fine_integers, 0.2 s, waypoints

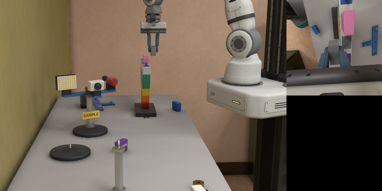R 278 -359 282, 0 0 -100, 92 -38 -1, 21. Base. Camera 1187 1431 533, -42 -88 -22, -90 43 0
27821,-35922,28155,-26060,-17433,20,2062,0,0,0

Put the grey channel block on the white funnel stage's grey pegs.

30880,-37215,27347,-26131,-17299,-18,4,-14,-1,2
